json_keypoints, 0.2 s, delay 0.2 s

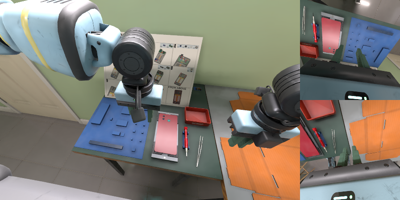R 393 -221 102, -2 0 -100, 0 -100 0, 15. L 421 68 131, 0 0 -100, 2 100 0, 40. Base. Head 9 49. Camera 222 12 444, 65 10 -75, 15 -99 0
{"right": {"points": [395.0, -220.4, 222.1, 392.6, -203.4, 102.0, 392.7, -238.1, 102.1]}, "left": {"points": [420.7, 68.8, 250.9, 421.2, 98.6, 130.8, 419.9, 38.1, 131.1]}, "base": [0.0, 0.0, 0.000], "head": [0.152, 0.849]}

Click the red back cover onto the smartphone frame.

{"done": true}
